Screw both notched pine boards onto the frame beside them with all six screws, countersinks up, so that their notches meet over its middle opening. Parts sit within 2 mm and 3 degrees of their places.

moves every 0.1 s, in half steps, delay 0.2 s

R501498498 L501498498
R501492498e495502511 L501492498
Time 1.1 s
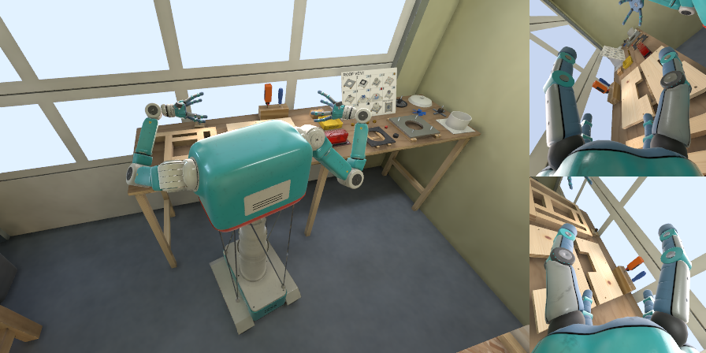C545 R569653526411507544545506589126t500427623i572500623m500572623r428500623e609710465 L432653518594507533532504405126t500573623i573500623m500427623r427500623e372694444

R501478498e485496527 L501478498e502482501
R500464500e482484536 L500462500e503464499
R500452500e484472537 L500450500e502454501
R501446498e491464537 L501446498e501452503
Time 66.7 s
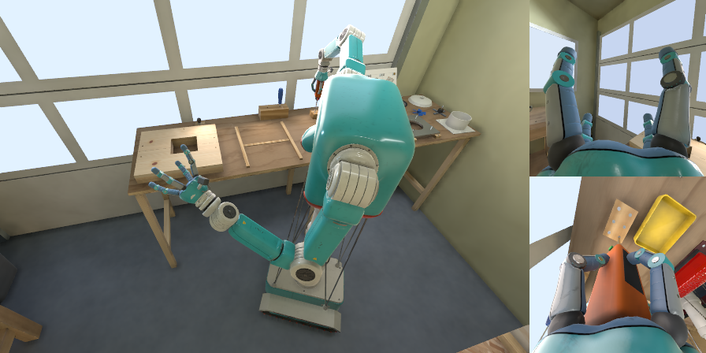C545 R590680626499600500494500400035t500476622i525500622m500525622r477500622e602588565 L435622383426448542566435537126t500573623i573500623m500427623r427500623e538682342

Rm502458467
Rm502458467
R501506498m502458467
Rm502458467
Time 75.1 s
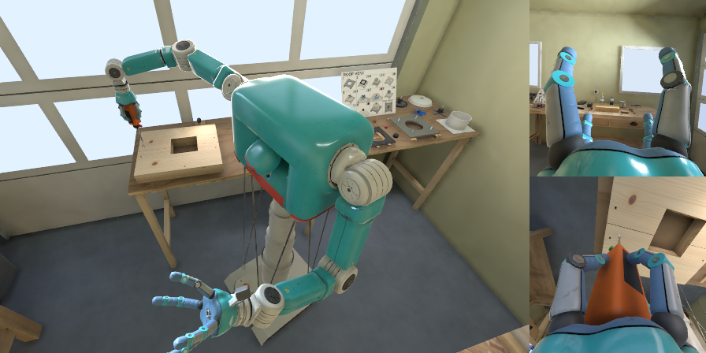C545 R351660504500600499596500472034t500476622i525500622m500525622r477500622e422597521 L461622286419448472516435574126t500573623i573500623m500427623r427500623e560682335

R499510496i457499465m503458467r539499471
R504502501i457499465m503459467r539499471
Ri457499465m503459467r539499471
Ri457499465m503458467r539499471
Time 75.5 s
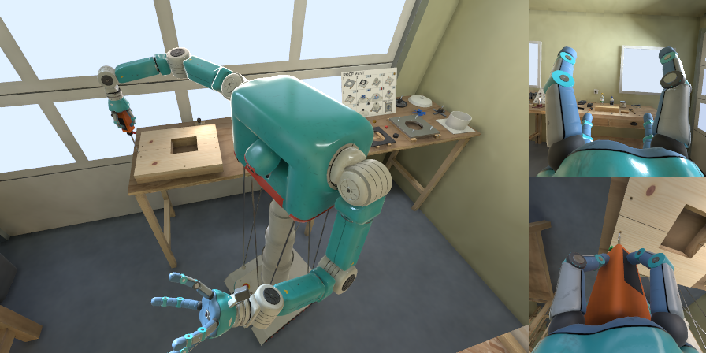C545 R347664497499600499597500477034t500476622i525500622m500525622r477500622e417601517 L461622285419448472516435574126t500573623i573500623m500427623r427500623e560682335

Rt501530481i457499465m503458467r539499471
Rt501530481i457499465m503459467r539499471
Rt501530481i457499465m503459467r539499471
R501494498t501530481i457499465m503459467r539499471
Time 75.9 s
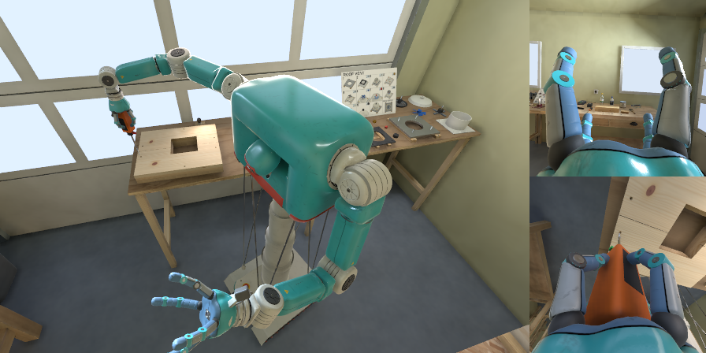C545 R347664497499600499597501477034t500476622i525500622m500525622r477500622e418601517 L461622285419448472516435574126t500573623i573500623m500427623r427500623e559682335

Rt501530481i457499465m503459467r539499471
Rt501530481i457499465m503459467r539499471
Rt501530481i457499465m503459467r539499471
Rt501530481i457499465m503459467r539499471
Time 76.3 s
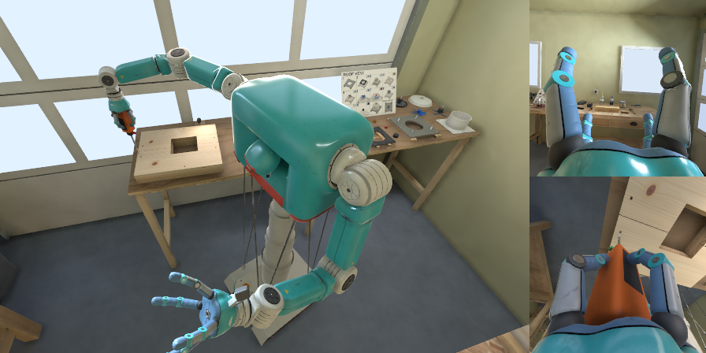C545 R347664497499600499597501477034t500476622i525500622m500525622r477500622e418601517 L461622285419448472516435574126t500573623i573500623m500427623r427500623e559682335

R502496501t501530481i457499465m503459467r539499471
R503500503t501530481i457499465m503459467r539499471
R503504503t501530481i457499465m503459467r539499471
R503504503t501530481i457499465m503459467r539499471
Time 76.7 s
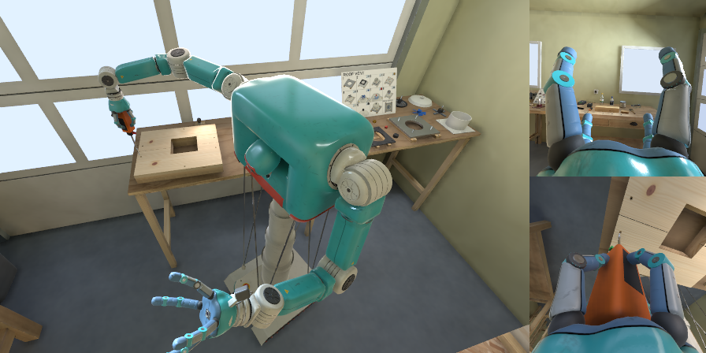C545 R347664497499600499597501477034t500476622i525500622m500525622r477500622e418601517 L461622285419448472516435574126t500573623i573500623m500427623r427500623e559682335

R503504503t501530481i457499465m503459467r539499471
R503506503t501530481i457499465m503459467r539499471
R504506501t501530481i457499465m503459467r539499471
R502506501t501530481i457499465m504459467r539499471
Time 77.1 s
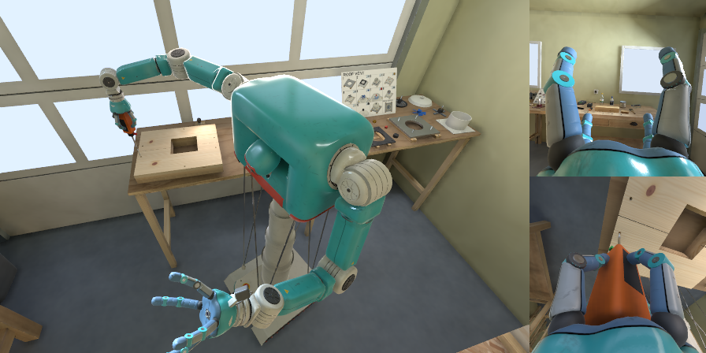C545 R347666497499600499597501477034t500476622i525500622m500525622r477500622e418602517 L461622285419448472516435574126t500573623i573500623m500427623r427500623e559682335

R502504501t501530481i457499465m504459467r539499471
R502504501t501530481i457499465m504459467r539499471
R502504501t501530481i457499465m504459467r539499471
R501506498t501530481i457499465m504459467r539499471
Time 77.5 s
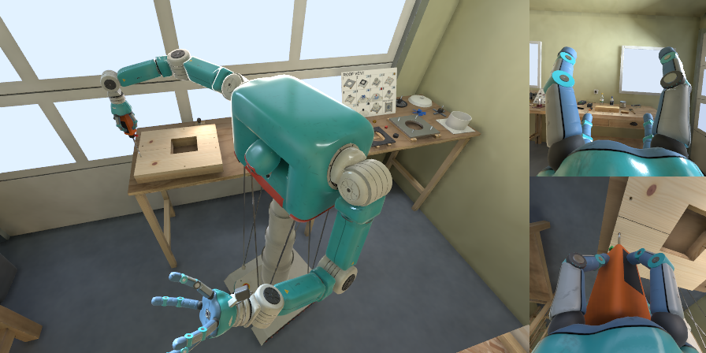C545 R348668497499600499597501477034t500476622i525500622m500525622r477500622e418603517 L461622285419448472516435574126t500573623i573500623m500427623r427500623e559682335

R501506498t501530481i457499465m504459467r539499471
R499504496t501530481i457499465m504459467r539499471
R499504496t501530481i457499465m504459467r539499471
R501504498t501530481i457499465m504459467r539499471
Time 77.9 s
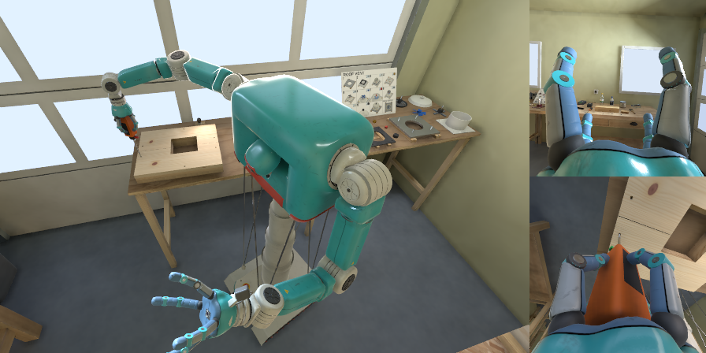C545 R348670497499600499597501477034t500476622i525500622m500525622r477500622e417604517 L461622285419448472516435574126t500573623i573500623m500427623r427500623e559682335

R502506501t501530481i457499465m504459467r539499471
R502508501t501530481i457499465m504459467r539499471
R502508501t501530481i457499465m504459467r539499471
Rt501530481i457499465m504459467r539499471
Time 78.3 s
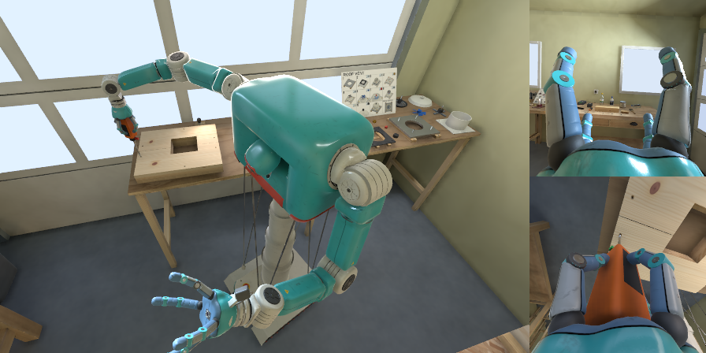C545 R347672496499600499597501477034t500476622i525500621m500525622r477500622e417605516 L461622285419448472516435574126t500573623i573500623m500427623r427500623e559682335

Ri457499465m504459467r539499471
Rt501530481i457499466m504459468r539499471
R502504501t501530481i457499466m504459468r539499471
Rt501530481i458499467m504459468r539499471
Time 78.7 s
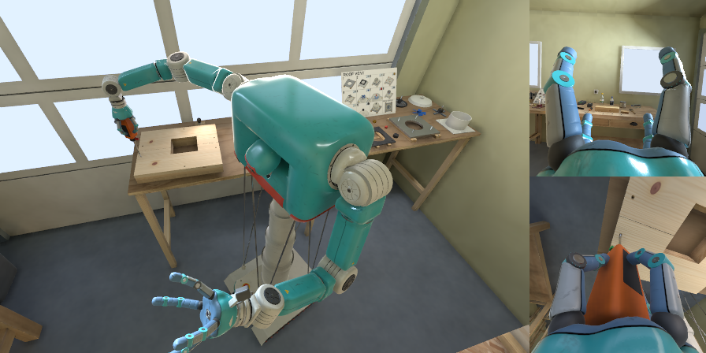C545 R347672497499600499597501477034t500476622i525500621m500525621r477500622e417605516 L461622285419448472516435574126t500573623i573500623m500427623r427500623e559682335

R502508501t501530481i458499467m504459468r539499471
R501512503i457499466m504459467r539499471
R503518503i458499466m504459467r539499471
R503524503t501530481i458499467m504459468r539499471
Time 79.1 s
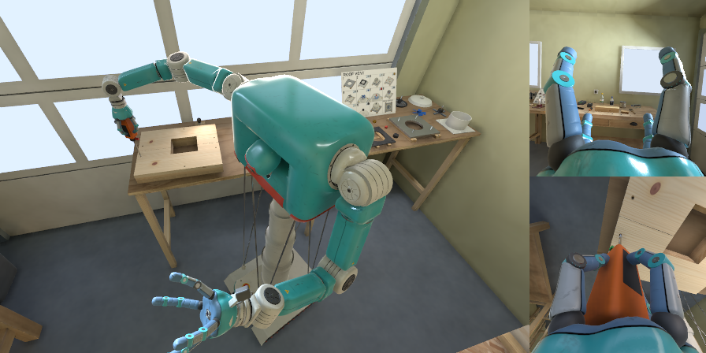C545 R347673497499600499597501477034t500476622i525500621m500525621r477500622e417605516 L461622285419448472516435574126t500573623i573500623m500427623r427500623e559682335

R503528503t501530481i458499468m504459468r539499471
R503532505t500531480i459500470m500459469r541500468
R505534506
R505536504
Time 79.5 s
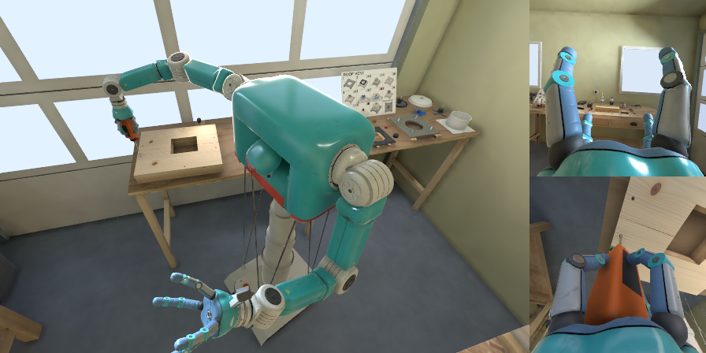C545 R347673497498600499597502477034t500476622i525500621m500524621r476500622e417606516 L462622285419448472516435574126t500573623i573500623m500427623r427500623e559682335

R503536503
R501538503
hold
R504538501
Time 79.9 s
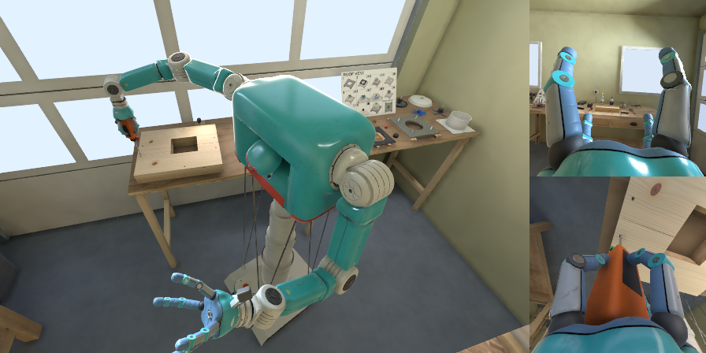C545 R347673497497600498597502477034t500476622i525500621m500524621r477500621e417606516 L462622285419448472516435574126t500573623i573500623m500427623r427500623e559682335

hold
R503538503
R503538503
hold
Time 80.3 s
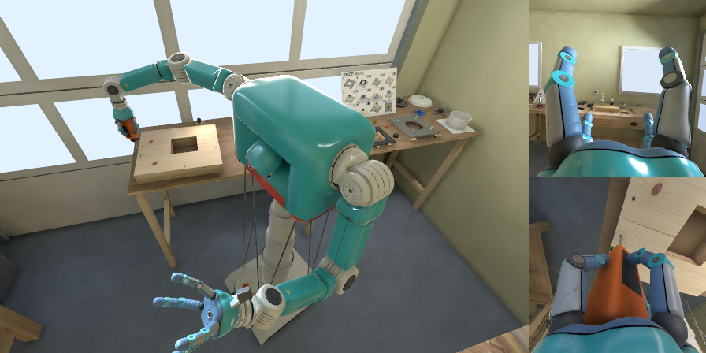C545 R347674497497600498597502477034t500476622i525500621m500524621r477500621e417606516 L462622285419448472516435574126t500573623i573500623m500427623r427500623e559682335

R503538503
R503540503
hold
hold
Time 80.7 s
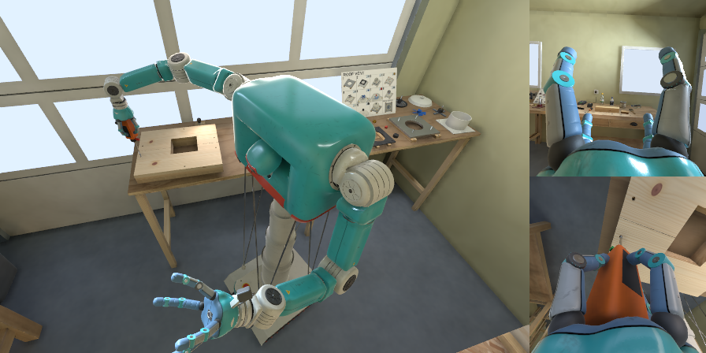C545 R347674497497600498597502477034t500476622i525500621m500524621r477500621e417606516 L462622285419448472516435574126t500573623i573500623m500427623r427500623e559682335

hold
R504538501
R504540501
hold
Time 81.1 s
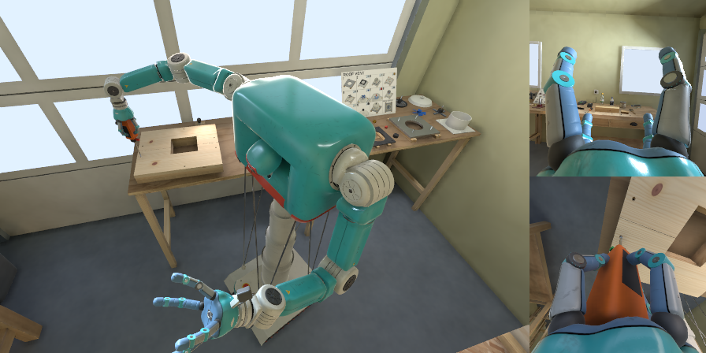C545 R347674497497600498597502477034t500476622i525500621m500524621r477500621e417606516 L462622285419448472516435574126t500573623i573500623m500427623r427500623e559682335

hold
hold
R505538504
R505540504
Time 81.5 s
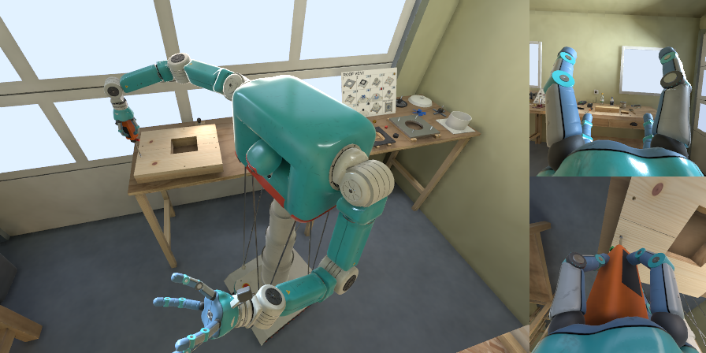C545 R347675497497600499597502477034t500476622i525500621m500524621r477500621e417607516 L462622285419448472516435574126t500573623i573500623m500427623r427500623e559682335

hold
hold
hold
R504540501
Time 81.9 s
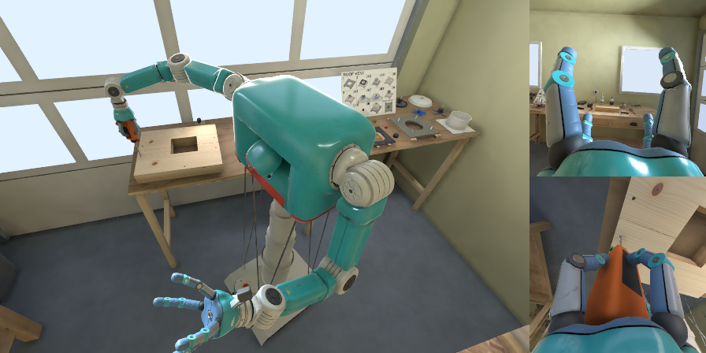C545 R347675497497600499597502477034t500476622i525500621m500524621r477500621e417607516 L462622285419448472516435574126t500573623i573500623m500427623r427500623e559682335

hold
R503538503
hold
R503540503
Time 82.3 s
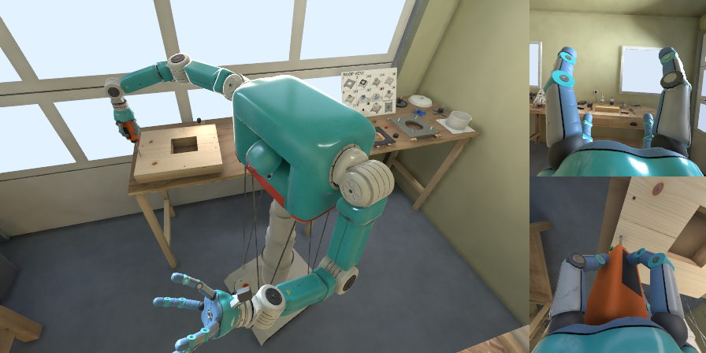C545 R347676497497600499597502478034t500476622i525500621m500524621r477500621e417607516 L462622285419448472516435574126t500573623i573500623m500427623r427500623e560682335

hold
hold
hold
R503540503
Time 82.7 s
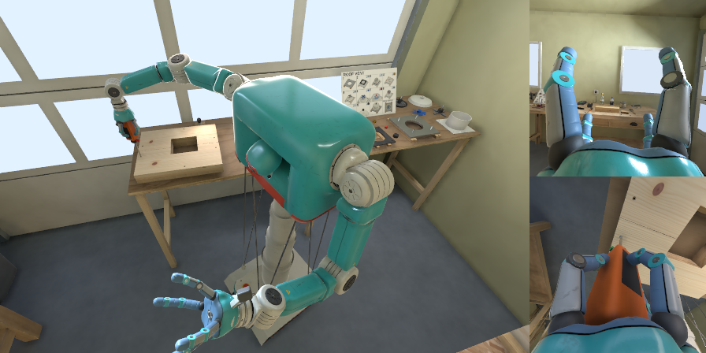C545 R347676497497600499597502478034t500476622i525500621m500524621r477500621e417607516 L462622285419448472516435574126t500573623i573500623m500427623r427500623e560682335

hold
hold
hold
R503540503499502496500
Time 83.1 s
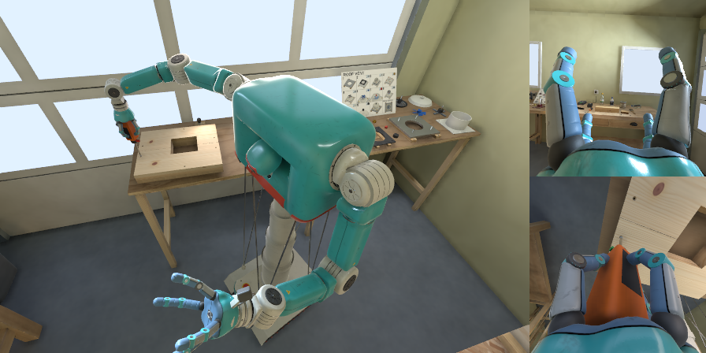C545 R347676497497600499597502478034t500476622i525500621m500524621r477500621e417607516 L462622285419448472516435574126t500573623i573500623m500427623r427500623e560682335

hold
hold
hold
R503540503
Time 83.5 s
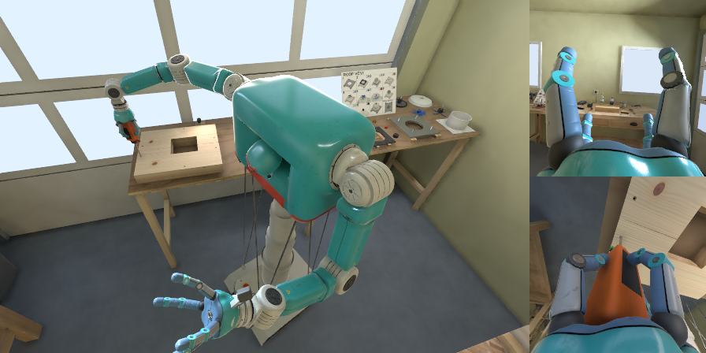C545 R347677497498600498598502478034t500476622i525500621m500524621r477500621e417608516 L462622285419448472516435574126t500573623i573500623m500427623r427500623e560682335

hold
hold
hold
hold
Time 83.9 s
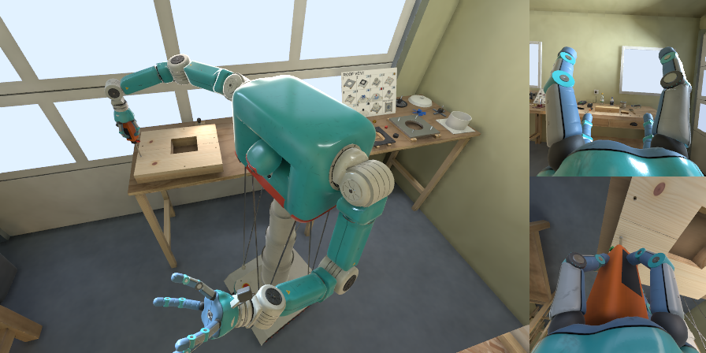C545 R347677497498600498598502478034t500476622i525500621m500524621r477500621e417608515 L462622285419448472516435574126t500573623i573500623m500427623r427500623e560682335

R506538502
hold
R503538503
R503540503
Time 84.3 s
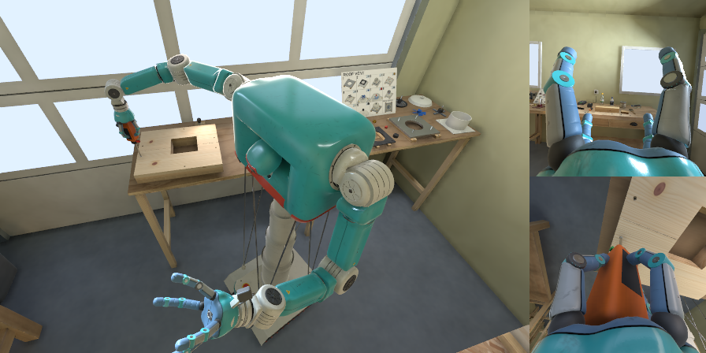C545 R347677497498600498598502478034t500476622i525500621m500524621r477500621e417608516 L462622285419448472516435574126t500573623i573500623m500427623r427500623e560682335

hold
hold
hold
R503540503
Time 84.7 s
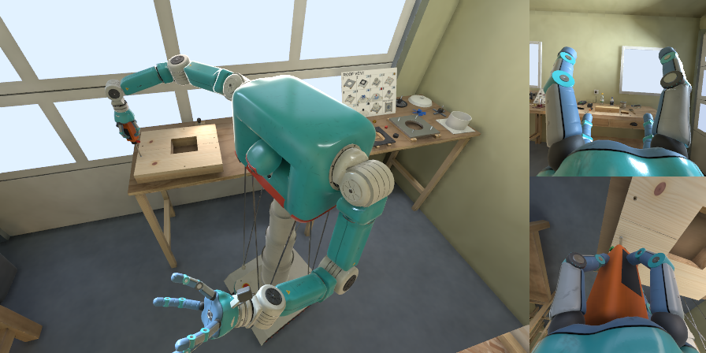C545 R347677497498600498598502478034t500476622i525500621m500524621r477500621e417608515 L462622285419448472516435574126t500573623i573500623m500427623r427500623e560682335

hold
hold
hold
R506522502
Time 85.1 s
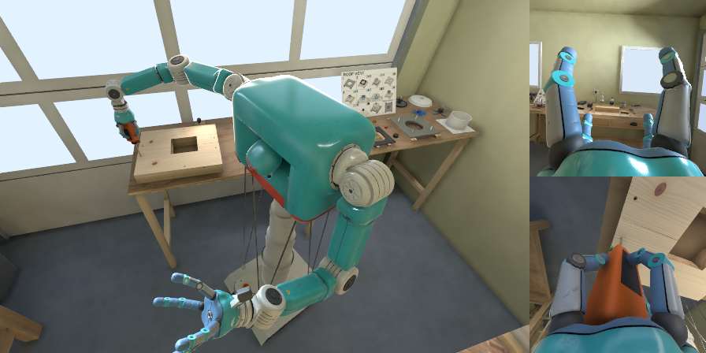C545 R347678497498600498598502479034t500476622i525500621m500524621r477500621e416608515 L462622285419448472516435574126t500573623i573500623m500427623r427500623e560682335

R505504504501504498500
R503478505
R505452510
R516446528500508500500i458500468
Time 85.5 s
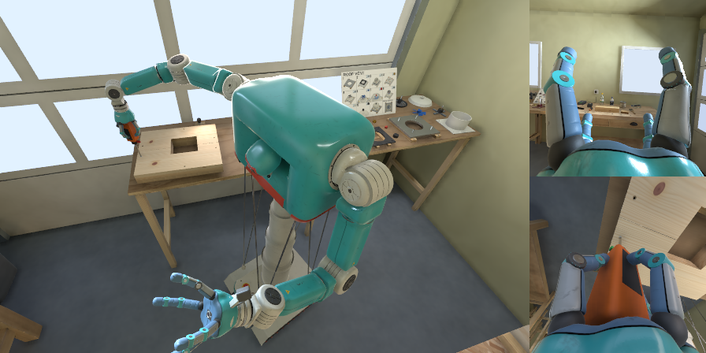C545 R347677497498600499598502479034t500476622i525500621m500525621r477500621e417607516 L461622285419448472516435574126t500573623i573500623m500427623r427500623e560682335

R531462549500514500500
R542480567498520499500
R544490574498520499500
R539494562500516500500
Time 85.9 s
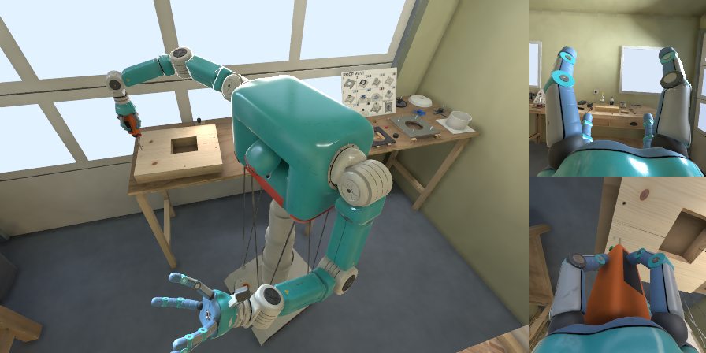C545 R351669503499600499596501473034t500476622i525500621m500525621r477500621e421601521 L461622285419448472516435574126t500573623i573500623m500427623r427500623e560682335

R531494543500512500500
R518496522
R506498508501502498500
hold
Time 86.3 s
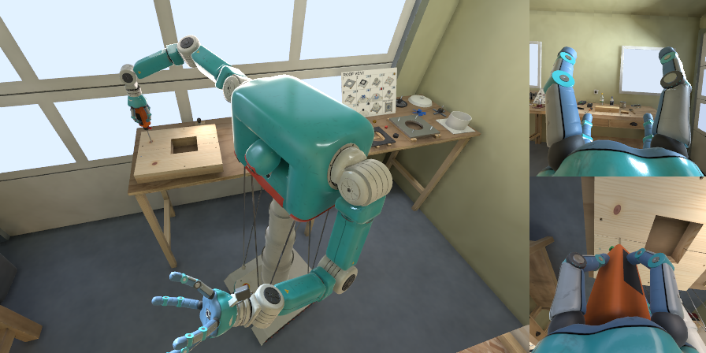C545 R359669516498600498592501461034t500476622i525500621m500525621r477500621e428593527 L461622285419448472516435574126t500573623i573500623m500427623r427500623e560682335

hold
hold
R502494501
B498500497
